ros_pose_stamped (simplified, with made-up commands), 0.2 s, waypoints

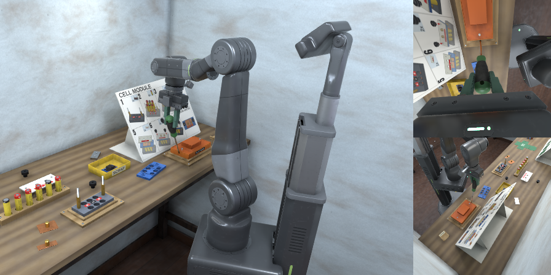R 347 -293 1007, 3 6 -100, -91 41 0, 32. Base. Camera 15 1059 1587, 12 -90 -41, -98 -17 8
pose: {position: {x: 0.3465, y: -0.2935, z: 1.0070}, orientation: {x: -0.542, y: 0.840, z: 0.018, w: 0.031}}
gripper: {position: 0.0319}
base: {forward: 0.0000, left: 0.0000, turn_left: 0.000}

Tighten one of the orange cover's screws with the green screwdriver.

pose: {position: {x: 0.3274, y: -0.3384, z: 1.0187}, orientation: {x: -0.543, y: 0.840, z: 0.014, w: 0.025}}
gripper: {position: 0.0268}
base: {forward: -0.0004, left: 0.0000, turn_left: 0.000}
